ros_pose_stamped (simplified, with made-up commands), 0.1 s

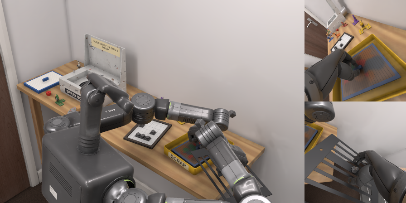R 477 -215 160, 0 0 -100, 95 -30 0, 53, tips 15 12 125, 24 80 125, 6 80 125, -10 43 56, -22 41 51. L 607 55 38, 0 1 -100, 5 -100 0, 1, tips 15 -34 124, 16 -56 126, 7 -45 63, -10 -43 56, -22 -42 50. Base. Camera -366 -827 1087, 53 66 -54, 78 -62 1
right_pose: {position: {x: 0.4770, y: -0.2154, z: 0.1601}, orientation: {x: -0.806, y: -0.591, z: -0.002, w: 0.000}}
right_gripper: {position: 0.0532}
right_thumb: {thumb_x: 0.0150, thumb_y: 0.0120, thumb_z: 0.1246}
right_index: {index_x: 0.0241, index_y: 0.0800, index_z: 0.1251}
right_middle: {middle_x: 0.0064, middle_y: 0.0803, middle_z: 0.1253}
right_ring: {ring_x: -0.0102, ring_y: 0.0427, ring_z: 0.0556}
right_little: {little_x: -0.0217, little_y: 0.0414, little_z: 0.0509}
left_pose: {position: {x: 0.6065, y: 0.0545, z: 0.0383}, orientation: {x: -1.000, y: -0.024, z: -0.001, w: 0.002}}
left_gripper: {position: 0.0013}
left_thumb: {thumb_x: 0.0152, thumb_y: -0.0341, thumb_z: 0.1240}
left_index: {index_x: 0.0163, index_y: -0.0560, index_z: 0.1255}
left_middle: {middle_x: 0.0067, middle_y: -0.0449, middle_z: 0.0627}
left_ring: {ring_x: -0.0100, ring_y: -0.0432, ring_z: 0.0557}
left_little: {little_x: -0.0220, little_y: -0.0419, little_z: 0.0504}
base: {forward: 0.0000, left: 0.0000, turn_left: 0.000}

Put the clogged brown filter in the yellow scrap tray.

right_pose: {position: {x: 0.4767, y: -0.2152, z: 0.1607}, orientation: {x: -0.806, y: -0.591, z: -0.001, w: 0.000}}
right_gripper: {position: 0.0382}
right_thumb: {thumb_x: 0.0166, thumb_y: 0.0351, thumb_z: 0.1215}
right_index: {index_x: 0.0226, index_y: 0.0692, index_z: 0.1236}
right_middle: {middle_x: 0.0061, middle_y: 0.0682, middle_z: 0.1226}
right_ring: {ring_x: -0.0106, ring_y: 0.0422, ring_z: 0.0560}
right_little: {little_x: -0.0212, little_y: 0.0414, little_z: 0.0509}
left_pose: {position: {x: 0.6060, y: 0.0543, z: 0.0372}, orientation: {x: -1.000, y: -0.023, z: -0.001, w: 0.002}}
left_gripper: {position: 0.0000}
left_thumb: {thumb_x: 0.0162, thumb_y: -0.0431, thumb_z: 0.1210}
left_index: {index_x: 0.0173, index_y: -0.0470, index_z: 0.1226}
left_middle: {middle_x: 0.0067, middle_y: -0.0450, middle_z: 0.0633}
left_ring: {ring_x: -0.0101, ring_y: -0.0434, ring_z: 0.0556}
left_little: {little_x: -0.0216, little_y: -0.0419, little_z: 0.0504}
base: {forward: 0.0000, left: 0.0001, turn_left: 0.000}
